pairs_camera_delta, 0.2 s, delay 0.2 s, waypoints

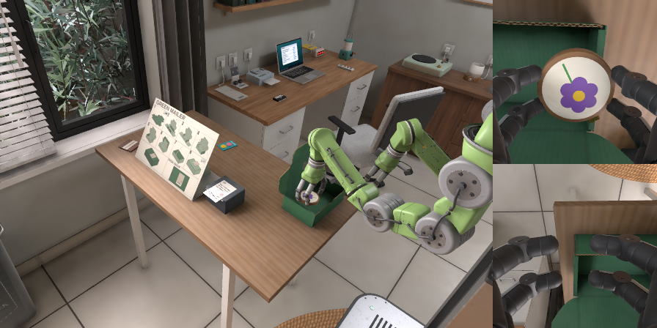R 491 65 1268, -22 69 69, -67 41 -62, 25, tips 19 -21 131, 18 20 131, -18 20 130, -18 -20 131. L 242 122 1257, -5 81 58, -69 39 -61, 62, tips 19 40 146, 18 -38 143, -18 -38 144, -18 41 146. Base. Camera 953, 7 -80 -60

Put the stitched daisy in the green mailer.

R: position x=+0 y=+0 z=+0 rotation rx=+0.0 ry=-0.2 rz=+0.2 grip=+1 thumb thumb_x=+0 thumb_y=+0 thumb_z=+0 index index_x=+0 index_y=+0 index_z=+0 middle middle_x=+0 middle_y=+0 middle_z=+0 ring ring_x=+0 ring_y=+0 ring_z=+0 | L: position x=+44 y=-18 z=+69 rotation rx=+1.0 ry=-2.6 rz=-2.3 grip=-15 thumb thumb_x=+0 thumb_y=-8 thumb_z=-1 index index_x=+0 index_y=+9 index_z=-1 middle middle_x=+0 middle_y=+10 middle_z=-2 ring ring_x=+0 ring_y=-11 ring_z=-1 | base forward=+0 left=+0 turn_left=+0.0
